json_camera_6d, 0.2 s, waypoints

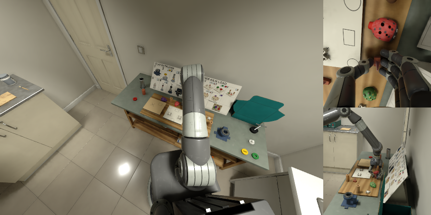R 239 -17 1107, 0 61 79, 33 -75 57, 17, tips 0 -21 176, 30 17 178, 0 19 178, -30 17 178. Base. Camera 906, 0 -61 -80
{"arm": {"position": [0.239, -0.017, 1.107], "rotation": [-0.943, -0.264, 0.203, 0.333, -0.749, 0.573], "gripper": 0.017, "thumb": [0.000, -0.021, 0.176], "index": [0.030, 0.017, 0.178], "middle": [0.000, 0.019, 0.178], "ring": [-0.030, 0.017, 0.178]}, "base": [0.000, 0.000, 0.000]}

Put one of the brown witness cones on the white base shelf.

{"arm": {"position": [0.239, -0.027, 1.093], "rotation": [-0.943, -0.264, 0.203, 0.333, -0.750, 0.571], "gripper": 0.002, "thumb": [0.000, -0.020, 0.175], "index": [0.030, 0.017, 0.178], "middle": [0.000, 0.018, 0.177], "ring": [-0.030, 0.017, 0.178]}, "base": [0.000, 0.000, 0.000]}
